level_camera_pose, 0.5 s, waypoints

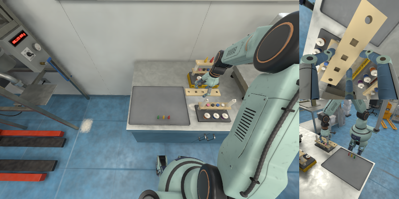R 362 590 434, -1 100 0, 1 0 100, 64, tips 0 -46 147, 31 19 146, -32 19 146. Base. Camera 781, 0 86 52, 100 0 0
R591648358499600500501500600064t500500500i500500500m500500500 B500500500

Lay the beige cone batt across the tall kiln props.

R618648349500600500501500600049t500519496i496487497m503488498
